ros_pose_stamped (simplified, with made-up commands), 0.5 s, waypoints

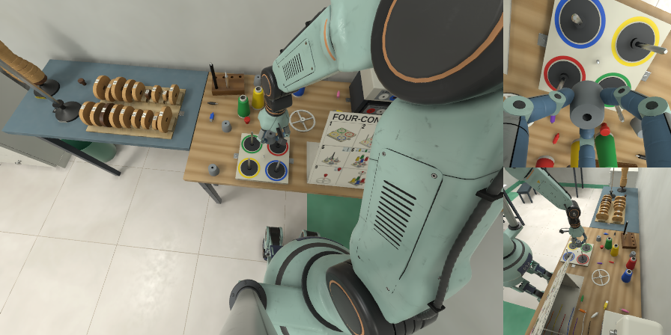R 388 189 149, 1 0 -100, 18 98 0, 33, tips 0 -24 146, 21 13 146, -21 12 146. Base. Camera 29 217 740, 36 4 -93, 11 -99 0
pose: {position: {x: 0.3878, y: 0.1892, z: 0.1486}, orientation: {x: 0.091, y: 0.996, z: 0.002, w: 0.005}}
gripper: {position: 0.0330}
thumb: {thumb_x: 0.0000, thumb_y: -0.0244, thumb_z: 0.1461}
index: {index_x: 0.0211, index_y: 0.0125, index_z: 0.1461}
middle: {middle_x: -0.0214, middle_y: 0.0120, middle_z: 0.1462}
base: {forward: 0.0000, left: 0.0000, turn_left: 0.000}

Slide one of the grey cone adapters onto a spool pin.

pose: {position: {x: 0.3081, y: 0.1485, z: 0.1601}, orientation: {x: 0.039, y: 0.999, z: -0.001, w: 0.002}}
gripper: {position: 0.0185}
thumb: {thumb_x: 0.0000, thumb_y: -0.0145, thumb_z: 0.1420}
index: {index_x: 0.0082, index_y: 0.0050, index_z: 0.1400}
middle: {middle_x: -0.0083, middle_y: 0.0047, middle_z: 0.1401}
base: {forward: 0.0003, left: 0.0002, turn_left: 0.000}
